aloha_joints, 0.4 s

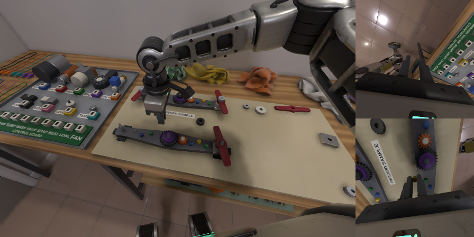R joints 102 15 -108 96 -80 74 6, 416 -11 925, 0 0 -100, -95 31 0, 12. L joints 98 97 -83 119 -83 104 -73, 300 430 1014, 0 0 -100, 100 -10 0, 24. Torso joints 399. Base. Head -10 49. Camera 116 -13 1268, 64 -11 -76, -17 -99 0
[1.716, 1.684, -1.452, 2.073, -1.457, 1.810, -1.269, 0.22, 1.780, 0.254, -1.883, 1.670, -1.389, 1.300, 0.107, 0.11, 0.399, 0.000, 0.000, 0.000, -0.169, 0.862]

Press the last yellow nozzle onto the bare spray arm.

[1.713, 1.685, -1.455, 2.074, -1.459, 1.804, -1.269, 0.22, 1.738, -0.017, -1.864, 1.410, -1.348, 1.308, 0.160, 0.00, 0.400, 0.000, 0.000, 0.000, -0.168, 0.862]
